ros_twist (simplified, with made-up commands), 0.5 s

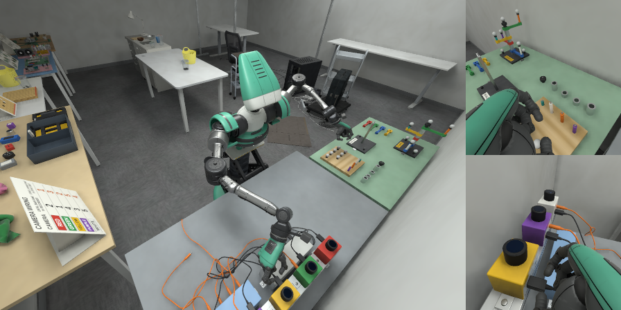R 712 -443 981, 50 -2 -86, -4 -100 0, 14, tips 16 27 107, 17 68 108, 7 44 66, -10 42 59, -22 41 53. L 440 470 990, 44 -20 -88, -42 -91 0, 14, tips 17 -27 107, 17 -68 108, 6 -43 74, -10 -40 66, -21 -39 59. Base. Camera 773 -707 1748, -58 46 -68, 61 79 2

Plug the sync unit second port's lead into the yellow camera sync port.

right_twist: {linear: {x: -0.184, y: -0.001, z: 0.035}, angular: {x: 0.00, y: 0.00, z: 0.00}}
right_gripper: {position: 0.014}
right_thumb: {thumb_x: 0.000, thumb_y: 0.000, thumb_z: 0.000}
right_index: {index_x: 0.000, index_y: -0.005, index_z: -0.002}
right_middle: {middle_x: 0.000, middle_y: 0.001, middle_z: 0.009}
right_ring: {ring_x: 0.000, ring_y: -0.002, ring_z: 0.009}
right_little: {little_x: 0.000, little_y: -0.001, little_z: 0.007}
left_twist: {linear: {x: 0.000, y: 0.000, z: 0.000}, angular: {x: 0.00, y: 0.00, z: 0.00}}
left_gripper: {position: 0.013}
left_thumb: {thumb_x: 0.000, thumb_y: 0.000, thumb_z: 0.000}
left_index: {index_x: 0.000, index_y: 0.000, index_z: 0.000}
left_middle: {middle_x: 0.000, middle_y: 0.000, middle_z: 0.000}
left_ring: {ring_x: 0.000, ring_y: 0.000, ring_z: 0.000}
left_little: {little_x: 0.000, little_y: 0.000, little_z: 0.000}
cmd_vel: {linear: {x: -0.001, y: 0.000}, angular: {z: -0.001}}
